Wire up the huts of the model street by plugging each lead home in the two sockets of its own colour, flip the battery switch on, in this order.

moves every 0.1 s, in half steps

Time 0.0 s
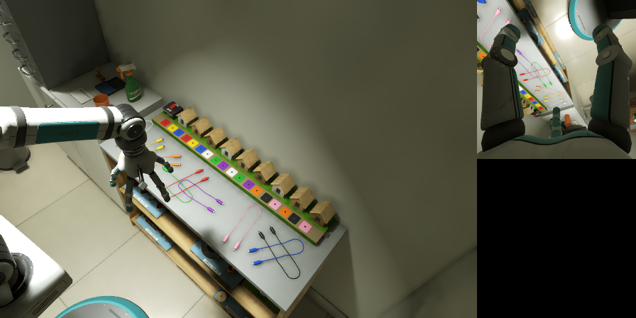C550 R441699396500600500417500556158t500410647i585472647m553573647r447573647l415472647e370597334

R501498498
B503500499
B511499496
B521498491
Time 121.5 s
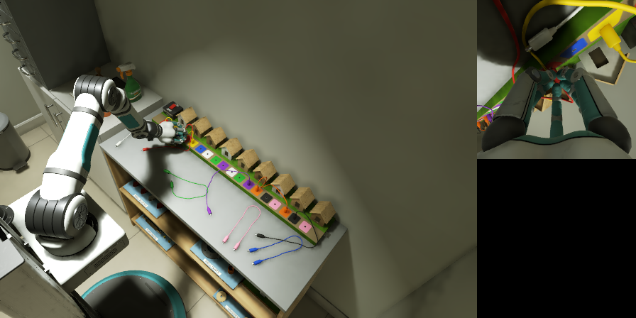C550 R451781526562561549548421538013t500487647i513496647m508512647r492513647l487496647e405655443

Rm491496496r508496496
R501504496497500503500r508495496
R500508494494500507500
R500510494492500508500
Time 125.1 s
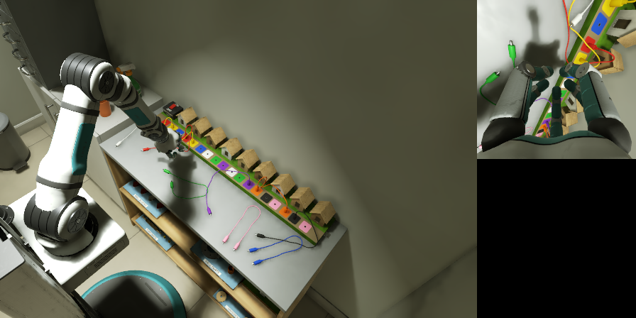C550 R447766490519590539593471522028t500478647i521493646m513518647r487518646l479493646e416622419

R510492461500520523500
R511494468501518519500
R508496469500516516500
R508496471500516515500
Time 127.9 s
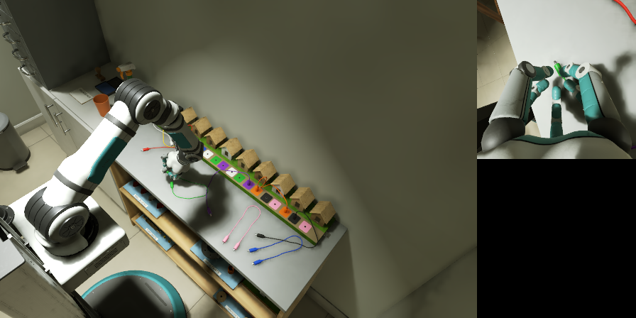C550 R440784477450582528571557459028t500478646i521493646m513518647r487518646l479493646e443641421

R488532513
R492528506
R497520503
R500512500
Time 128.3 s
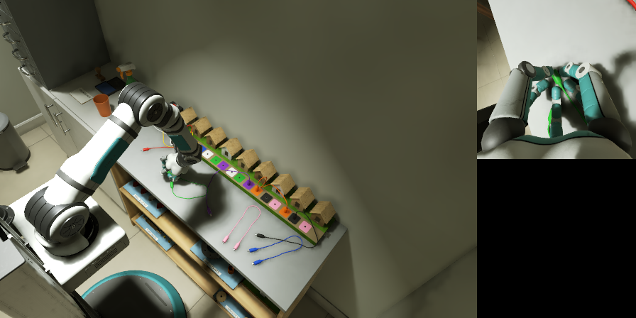C550 R439790479450582528571557459027t500478646i521493646m512517646r487517646l479493646e443647425

R501506498
hold
Rm501503501
R498502499500498500500r500503502
Rm501504502r500504502
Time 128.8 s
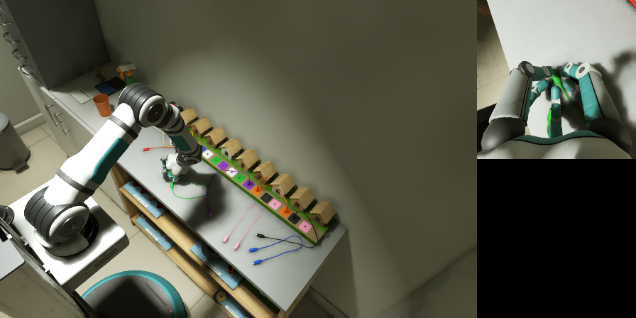C550 R439790479450582528572557459025t500478646i521493646m512515645r487515645l479493646e443647425

Rm501504502
Rt500501500i499500500m501502502r501502502l501501500
Rt500505500i496501500m498499501r503499501l504502500
Rm498498501r503498501
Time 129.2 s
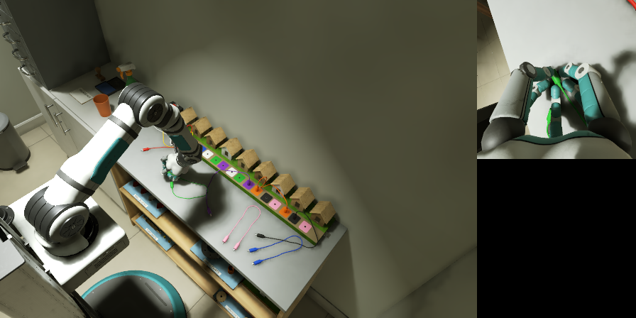C550 R439790479450582528572557459021t500481647i519494647m511514646r488514646l481494647e443647425

Rt500505500i496501500m498498501r504497500l505501500
Rt500505500i495502500m498498501r503498500l505501500
Rt500501500i499500500m500501501r501501500l501500500
R499500496t500502498i496501497m497498498r503497497l504502497
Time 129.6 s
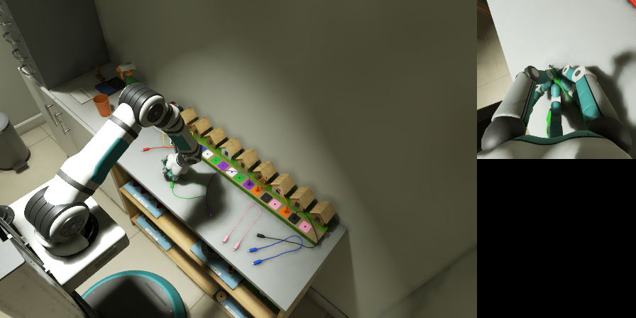C550 R439790479450582528572557460014t500485646i515495647m510512646r490512646l485495647e443648425

Rt500504498i494502497m496495497r505495497l506502497
Rl506502497
hold
hold
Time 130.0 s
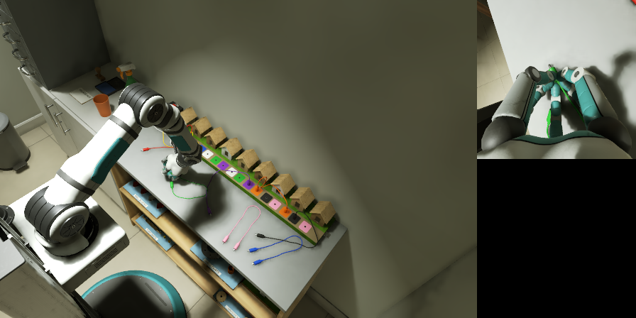C550 R439791479450582528572557460009t500488645i511496645m509510645r491509645l489496645e443648425

hold
hold
hold
R501488498
R501476496
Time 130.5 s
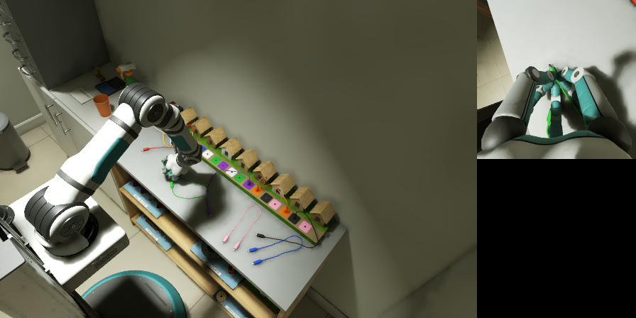C550 R439790479450582528572557460009t500488645i511496645m509509645r491509645l489496645e443647425

R506456491505502497500
R517442482509500490500
R548436465516494471500
R577440452521486452500
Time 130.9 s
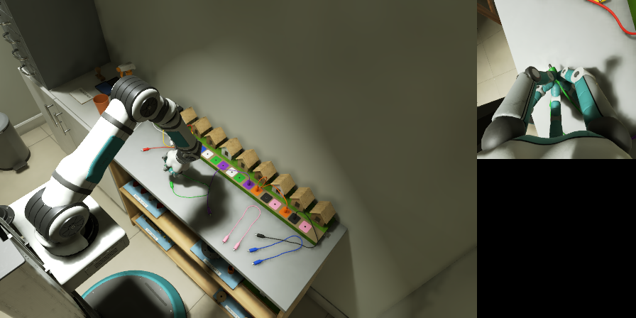C550 R444780476458585533578552464009t500488645i511496645m509509645r491509645l489496645e441636418

R596454449519478437500
R605468453512474431500
R609478464504468431500
R608484473495462433500
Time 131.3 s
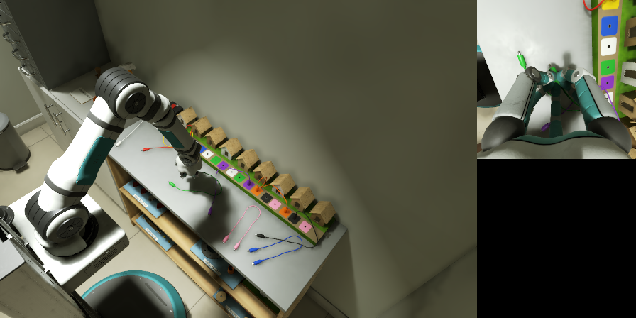C550 R467772466494593537598512485009t500488645i511496645m509509645r491509645l489496645e438624408

R610490483487458432500
R614494493482454433500
R599498501482460444500
R567500505487474463500
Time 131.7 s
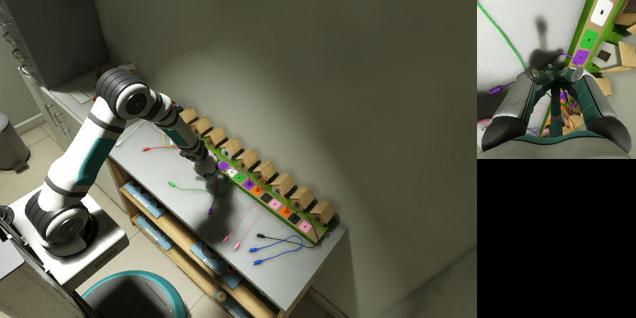C550 R490771464526592530593468517009t500488645i511496645m509509645r491509645l489496645e439625408

R540502504491484479500
R532502504492490483500
R530502504491490485500
R530500506491490485500
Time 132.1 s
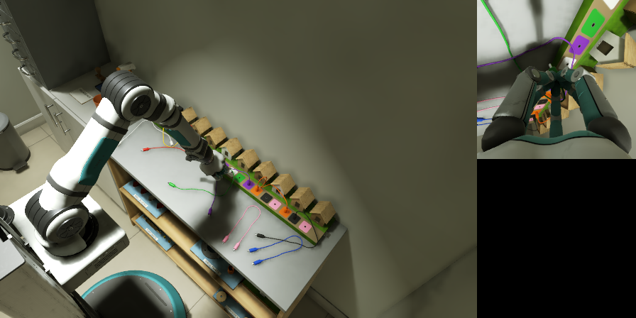C550 R498771466535589528586457528009t500488645i511496645m509509645r491509645l489496645e441627410

R530500506491490485500
R540506513492490483500
R557516521491488479500
R557522525492490481500
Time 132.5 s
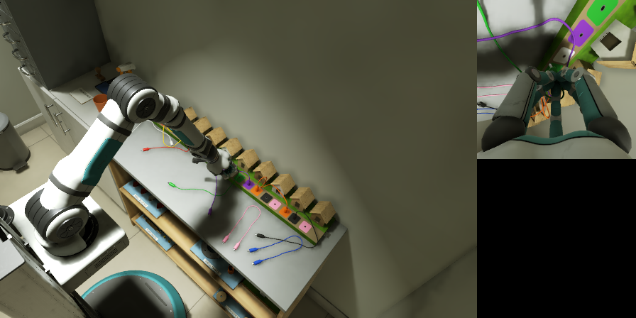C550 R508773469544586526577449538009t500488645i511496645m509509645r491509645l489496645e443632413

R542524521
R524516512501500496500
R510506503
hold
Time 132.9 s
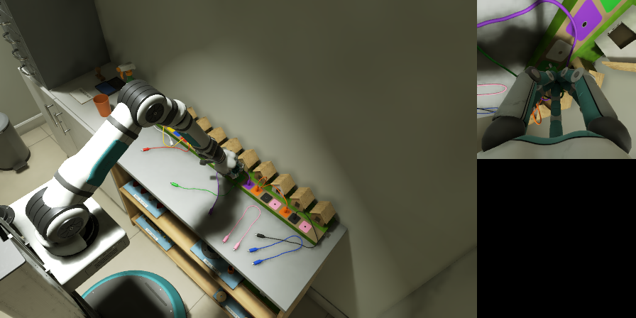C550 R514777472548584525574446540009t500488645i511497645m509509645r492509645l489496645e446638416

hold
hold
hold
hold
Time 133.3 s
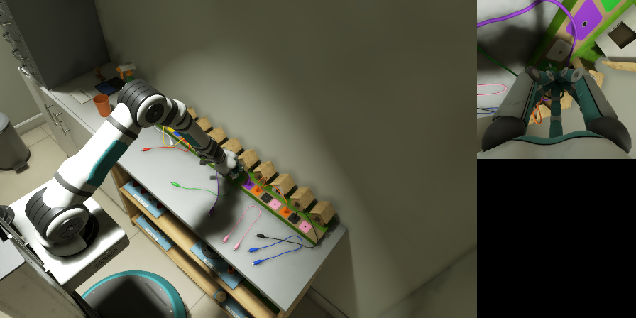C550 R514777472548584525574446540009t500488645i511497645m509509645r492509645l489496645e446638416

hold
hold
R512500493496498499500
R526502488493496496500
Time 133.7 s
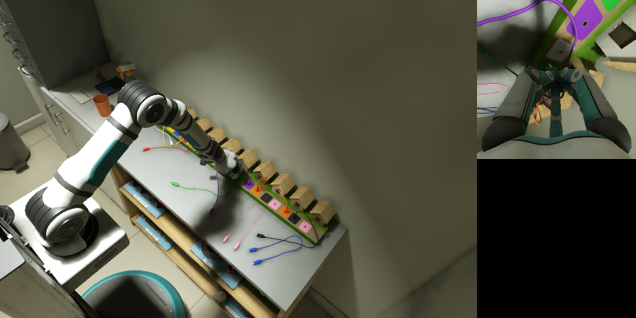C550 R515777472548584525574446541009t500488645i511497645m509509645r492509645l489496645e447639416

R525504490
R516506496
R509506498
R507504498
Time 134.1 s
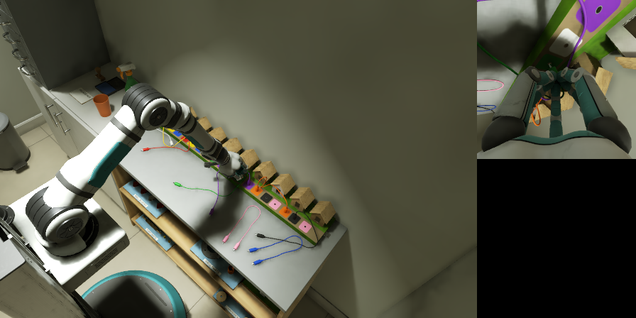C550 R519779471549584523573446543009t500488645i511497645m509509645r492509645l489496645e449641415

R502502494502500494500
R498500493505500489500
R495500495507500487500
R495500497507500487500
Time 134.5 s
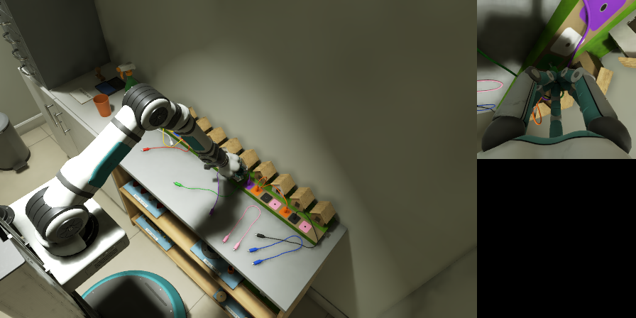C550 R519779470554580526569441541009t500488645i511497645m509509645r492509645l489496645e449641416

R495500497507500487500
R493502494511500482500
R492504492515500475500
R488506491516500471500
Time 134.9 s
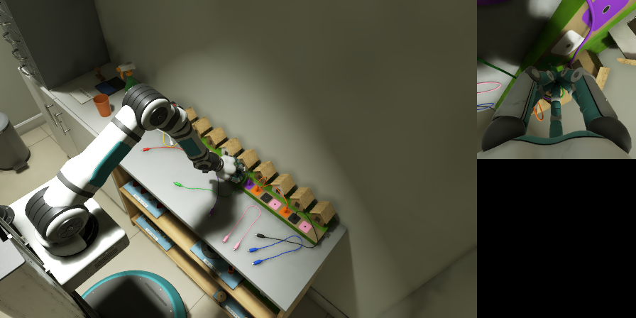C550 R518779470564570531560429536009t500488645i511497645m509509645r492509645l489496645e448643418

R486506492513500474500
R487508493508500486500
R489508493501500498500
R495506495497500503500m496497498
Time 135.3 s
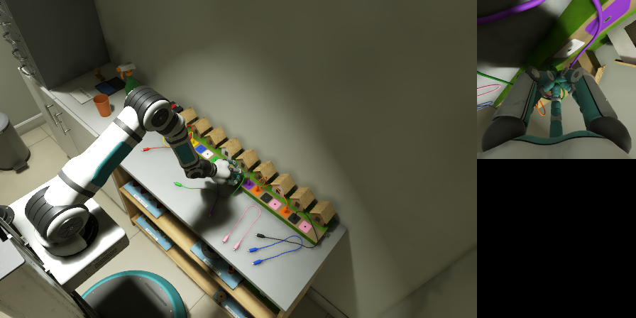C550 R516780469571561536552421532010t500488645i511496645m509510646r492510646l489496645e448646420

hold
hold
R499506496498500506500
R500510494496500509500
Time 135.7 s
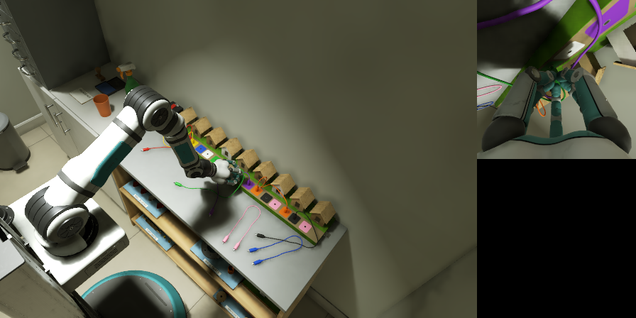C550 R515780469570562535553422533010t500488645i511497645m509511646r491510646l489496644e448646420

R500512494493500511500
R499514496494500509500
R499516496496502507500r504495497
R500520494m496495497
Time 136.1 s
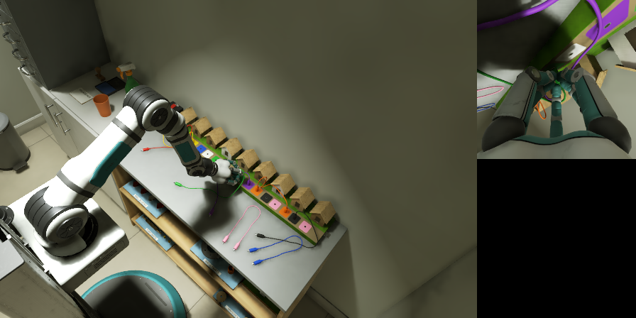C550 R515781469567566534557425534012t500488645i511497645m509512646r491512646l489497644e448645420

R502518494i498500499
hold
R501510496
hold
hold
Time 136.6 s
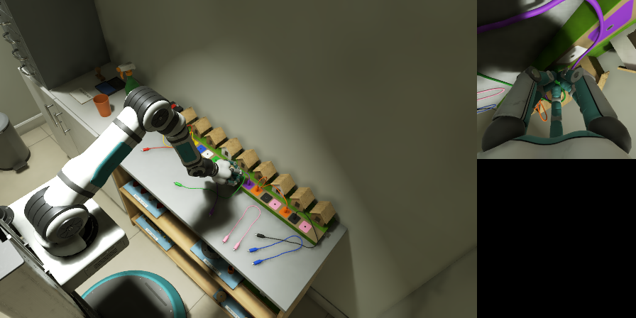C550 R515782469567566533557425534012t500488645i511497644m509512646r491512646l489497644e448646420

R501502496500500500500t500500499i499500499m497495497r504495497l501500499
R503496497501500496500t500496501i503498501m500499499r501500499l497498501
R503492497502500494500t500491502i508497502m503504500r498505500l492497502
R501492496503500495500t500491502i510497502m504506501r496507501l490497502
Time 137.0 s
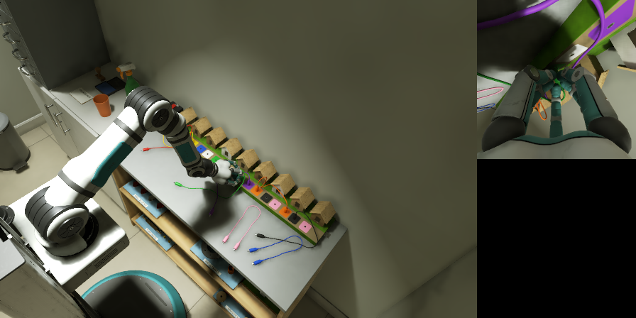C550 R516782469569564534555424534015t500484646i513496645m510512646r490512646l487495645e448646420

Rm503507501r496507501
Rm502504501l496499501
hold
Rr500501500
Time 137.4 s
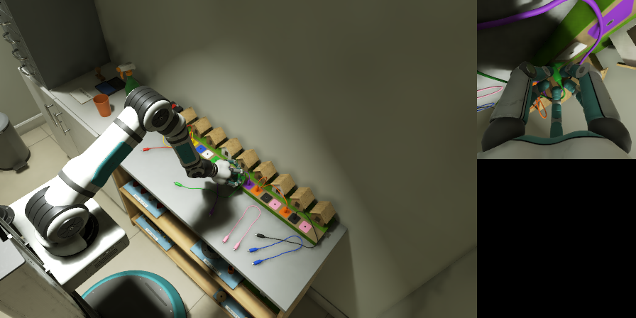C550 R516781469569563535554423533028t500478647i521494646m513518647r487518647l479493647e448646420

hold
R497494497
R481482487498498501500
R463466474494494507500
R453454459487486517500
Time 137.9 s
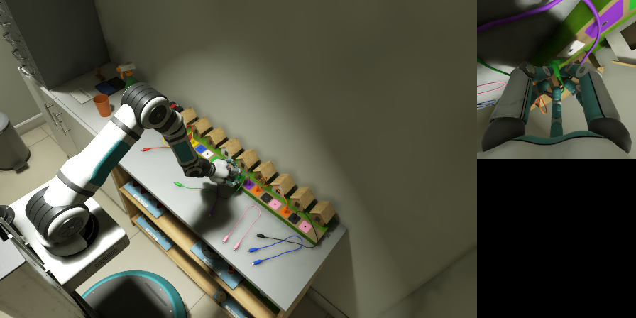C550 R512778466567565535555424535028t500478647i521494647m513518647r487518646l479493647e446641418

R454448449482478528500
R465454452479478534500
R478466459478482536500
R487474470482488537500
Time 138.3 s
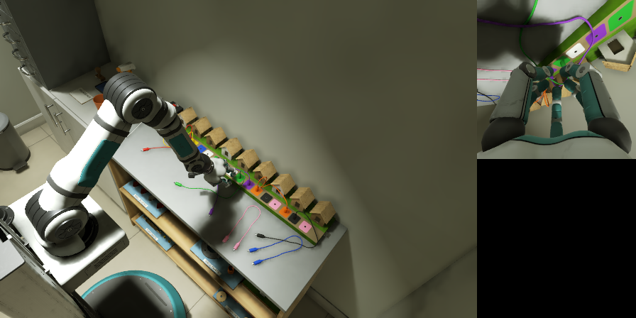C550 R503769457546582533563444553028t500478647i521494647m513518647r487518646l479493647e442626406

R492478475485492535500
R496482476485494535500
R498482475482490537500
R499482473471474538500
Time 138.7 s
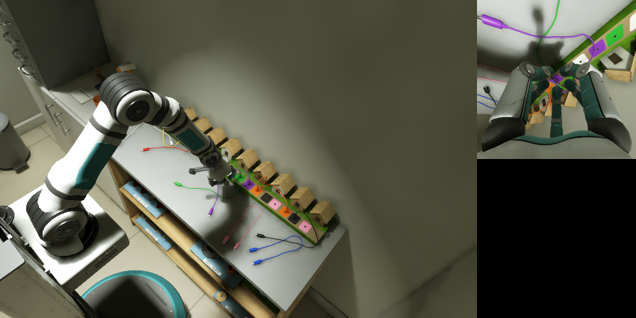C550 R501766452521595524571468563028t500478647i521494647m513518647r487518646l479493647e443622400

R504480470457458538500
R506484470445448535500
R507486473438444531500
R505492474431444527500
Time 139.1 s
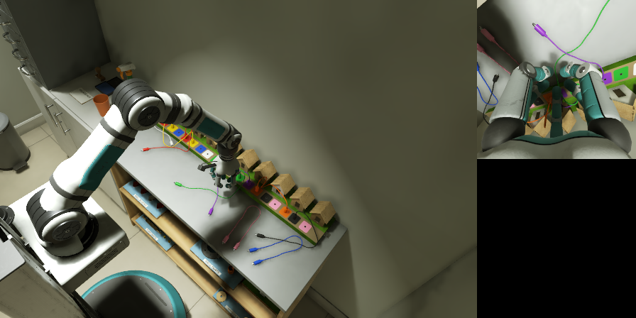C550 R501762445493599490547512588028t500478647i521494647m513518647r487518646l479493647e448630405

R504498476427450524500
R502510478440464517500
R500520477456480511500
R498516483476490506500
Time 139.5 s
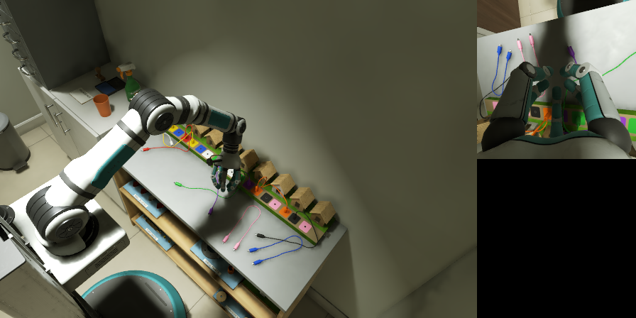C550 R502763440488584447518554582028t500478647i521494647m513518647r487518646l479493647e452647416

R500506492
hold
hold
hold
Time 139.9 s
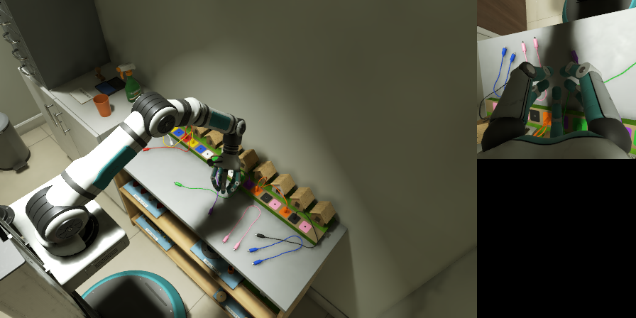C550 R502764439488582444516557580028t500478647i521494647m513518647r487518646l479493647e453649418

hold
R499500498
hold
R499500498
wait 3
R474536483
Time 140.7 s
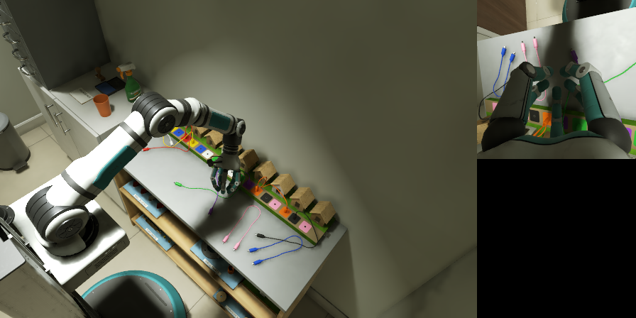C550 R501765439488582444517557580028t500478647i521494647m513518647r487518646l479493647e452649418

R450572470502502499500
R448582468
R461570475502502499500
R472560482502502499500
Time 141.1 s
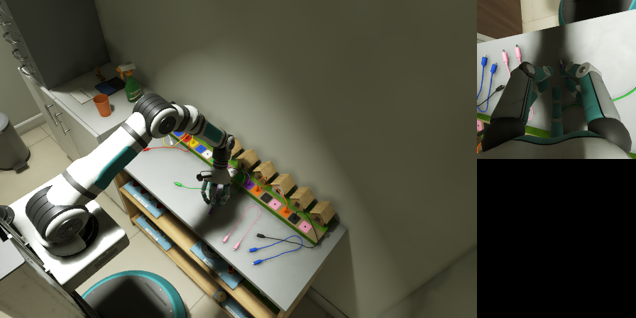C550 R491782433488583445518556581028t500478647i521494647m513518647r487518646l479493647e452652419

R480552489
R489540493502502501500
R495528495
R499516498
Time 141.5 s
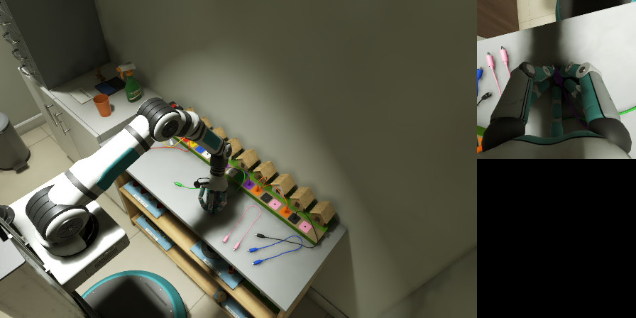C550 R489790432487583446519556581027t500478647i521494647m513517646r488517646l479493647e453657421

R501506498
hold
hold
Rt500504500i497501500m498499501r501500501l503501500
Rt500506500i495501500m497498501r502498501l505501500
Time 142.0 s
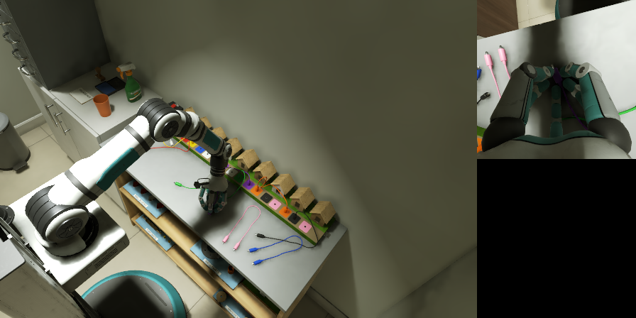C550 R489790432488583446519555581023t500480647i520494647m512515646r488515646l480494647e454657421

hold
Rt500505500i495501500m496497500r502498501l505502500
Ri495501500r503498501l505502500
Rt500501499i498501499m498499499r501500500l502501499
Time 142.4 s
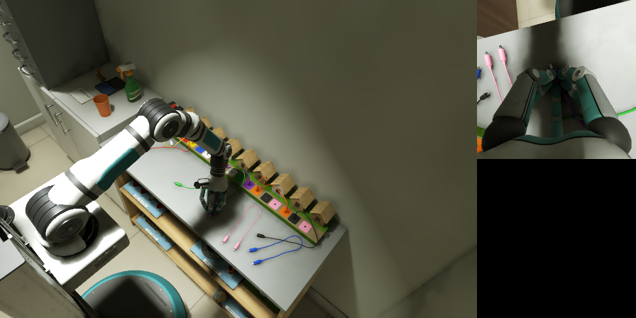C550 R489790432488583446519556581013t500486647i515495647m509512647r490512647l486496647e454657421

Rt500505497i493502496m495495496r504496497l507502496
Rt500501500i499501500m498499500r502499500l501500500
Rt500500501
Rr503499501
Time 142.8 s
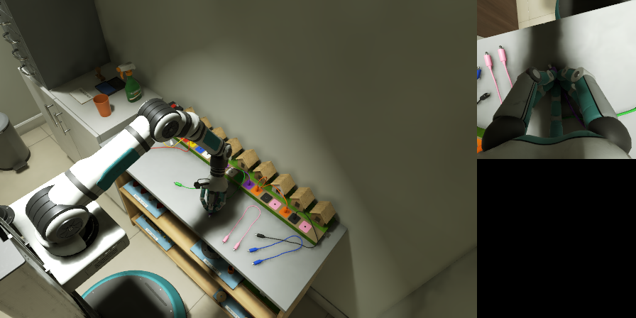C550 R489790432488583446519556581012t500487647i513496647m509511647r491511647l487496647e454658421

Rm498500500
hold
Rm497500500
Rr503500499
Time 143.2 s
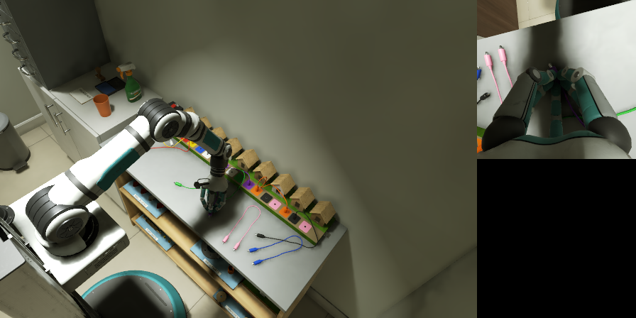C550 R489790432488583446519556581011t500487647i513496647m509511647r491511647l487496647e454658421

R499494498m497500499r504500499
R499486498m497500499
R498470499502500499500m496500499
R496452501506504500500m496500498r504499498
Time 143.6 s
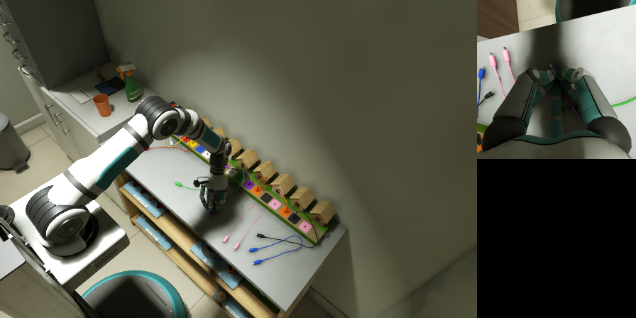C550 R489786432488584447519555582012t500487647i513496647m509511648r491511648l487496647e453655420

R492444508520518501500
R486446515541538502500m496500498
R484456523555554504500m495500498r504499498
R482466530559564503500
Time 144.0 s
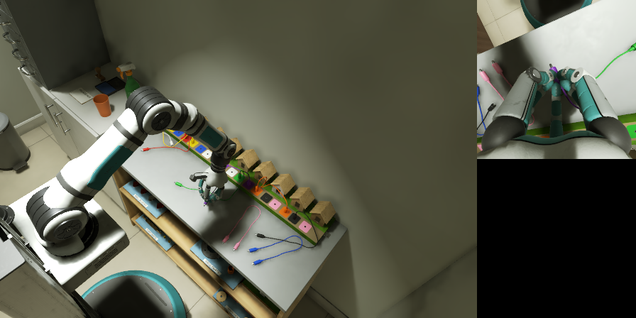C550 R486777437475595480544529585012t500487647i513496647m509511647r492511647l487496647e452639410

R484474539556566498500
R484480543549566494500
R487484548542562490500m495500499
R490486553533558486500m494500499r505499498
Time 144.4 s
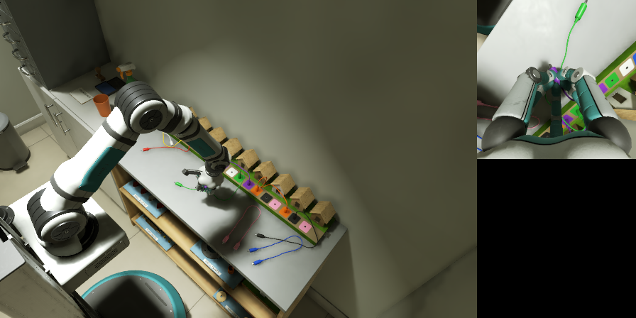C550 R483773449482596523579500561012t500487647i513496647m509511647r491511647l487496647e450628401

R493488560526552480500
R495490573517538467500
R502492581509520457500
R509494585501498451500m494499498
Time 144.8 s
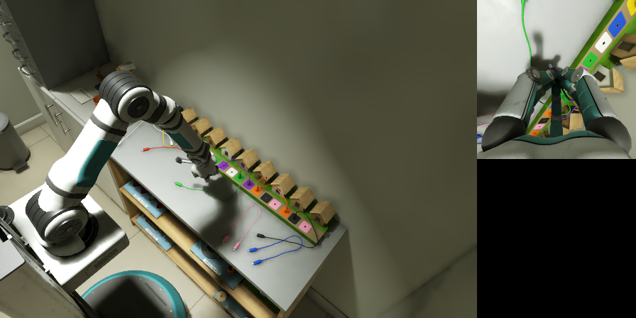C550 R484771465512593534587473541012t500487647i513496647m508511647r491511647l487496647e441624405

R519500584493484449500
R532508591493482449500
R540516593496486453500r506498498
R540524575499492471500
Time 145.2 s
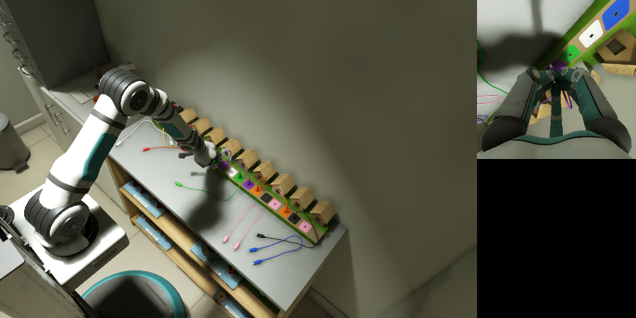C550 R491774483540586532568449552011t500487647i513496647m508511647r491511647l487496647e436631418

R533526548502496486500m494499497r506498497
R519516522
hold
hold
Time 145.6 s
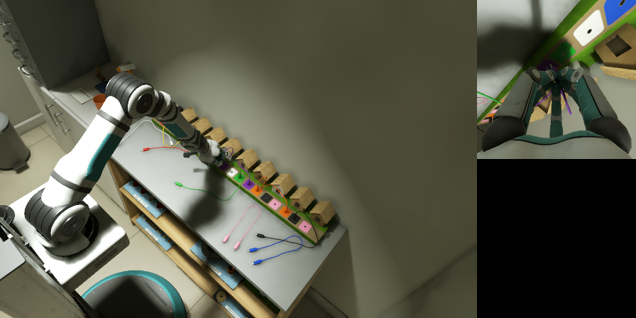C550 R495777488542584533566446552011t500487647i513496647m508511646r492511646l487496647e437637422

Rr506499498
hold
R503500497499500498500m493499498
R514502493493498494500
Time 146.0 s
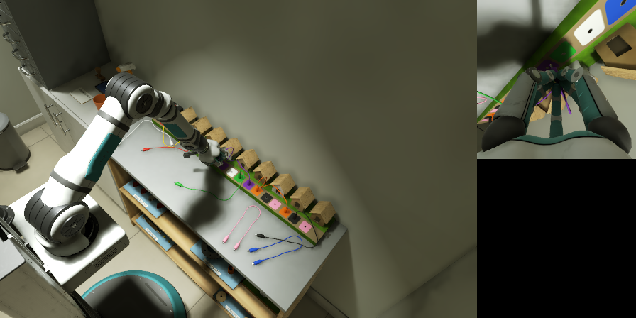C550 R495777488543584533565446553011t500487647i513496647m508511647r492511646l487496647e437638422

R523504492491496494500r507499498
R522504493493496496500
R515504498
R510504501
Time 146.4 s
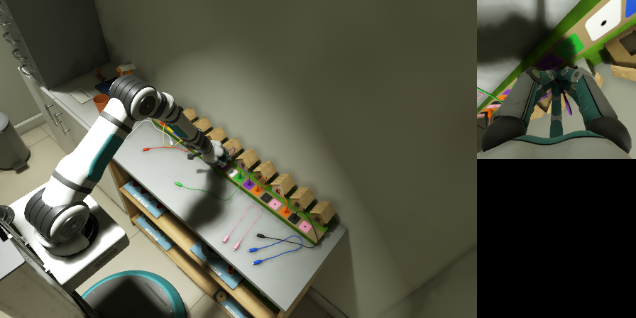C550 R499778487545584530563447557011t500487647i513496647m508511647r492511647l487496647e439640423

R507504498502500499500m493499497
R504504493504502493500
R500502492509500488500
R496502493512500487500
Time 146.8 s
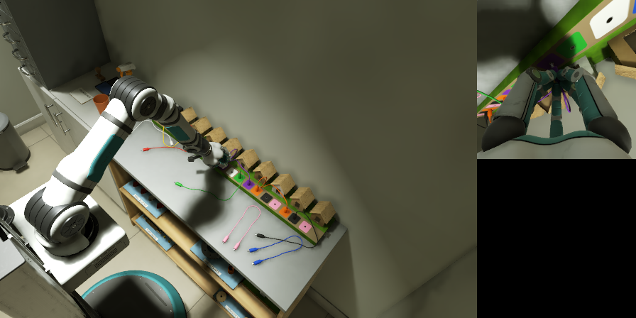C550 R500779487550580534559441554011t500487647i513496647m508511647r492511647l487496647e439641423

R495500495512500487500
R494502492515500481500
R490504491519500476500
R488506491521500475500m492498497r507498497
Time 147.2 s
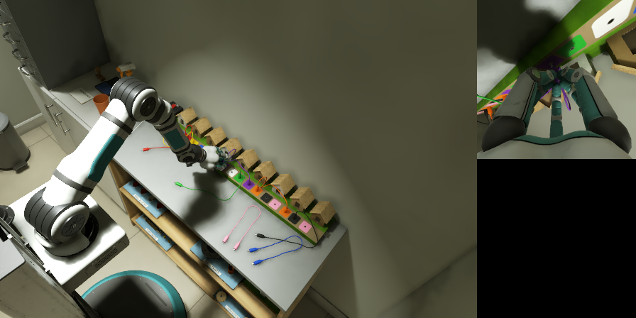C550 R499779486561568542550427546011t500487647i513496647m508512647r492511647l487496647e438643425

R488508491518500478500
R490508491
R491508494500500500500
R495506495m493496497
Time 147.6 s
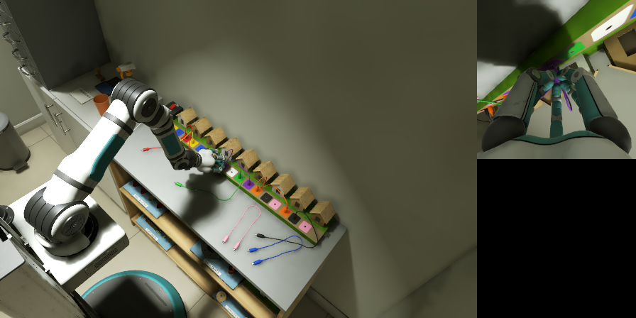C550 R497780485565561546545421542013t500487647i513496647m508513647r492512647l487496647e438646428

Rm493496496
R500504494498500501500m493495496
Rr508496496
Rm493494496
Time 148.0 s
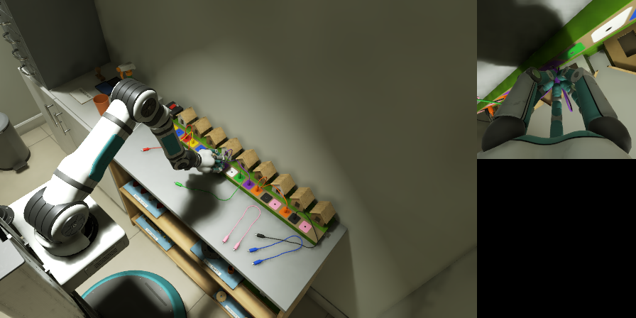C550 R497780485565561546545421542013t500487647i513496647m508513647r492512647l487496647e438646427

R501504496r508495496
R501506496497500503500
R499508496497500505500m493494495
R500508494497500505500m493493495r508494495
